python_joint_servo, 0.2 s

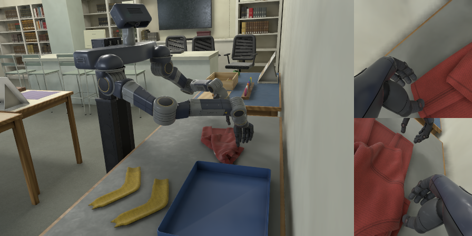R joints 3 73 -77 41 103 -66 -63, 581 60 52, -1 0 -100, -1 100 0, 33, tips 15 23 125, 21 71 125, 4 71 126, -12 72 122, -28 74 109. L joints 77 57 -92 109 34 -70 43, 480 301 52, 0 0 -100, -99 -16 0, 41, tips 15 -18 125, 21 -75 125, 4 -75 125, -13 -76 122, -28 -78 109. Torso joints 548. Base. Camera 918 -1126 599, -47 82 -32, 88 48 -5
right.servo_j([0.060, 1.280, -1.352, 0.708, 1.791, -1.144, -1.098])
right.gripper.move(0.033)
right.move_thumb(0.015, 0.023, 0.125)
right.move_index(0.021, 0.071, 0.125)
right.move_middle(0.004, 0.071, 0.126)
right.move_ring(-0.012, 0.072, 0.122)
right.move_little(-0.028, 0.074, 0.109)
left.servo_j([1.341, 0.998, -1.610, 1.905, 0.590, -1.226, 0.742])
left.gripper.move(0.041)
left.move_thumb(0.015, -0.018, 0.125)
left.move_index(0.021, -0.075, 0.125)
left.move_middle(0.004, -0.075, 0.125)
left.move_ring(-0.013, -0.076, 0.122)
left.move_little(-0.028, -0.078, 0.109)
torso.move(0.548)
base.move(0.000, 0.000, 0.000)

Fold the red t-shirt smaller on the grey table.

right.servo_j([0.051, 1.278, -1.348, 0.692, 1.794, -1.149, -1.120])
right.gripper.move(0.034)
right.move_middle(0.004, 0.072, 0.125)
right.move_little(-0.028, 0.073, 0.109)
left.servo_j([1.339, 0.995, -1.613, 1.901, 0.586, -1.222, 0.744])
left.gripper.move(0.042)
left.move_thumb(0.015, -0.019, 0.124)
left.move_little(-0.028, -0.077, 0.109)
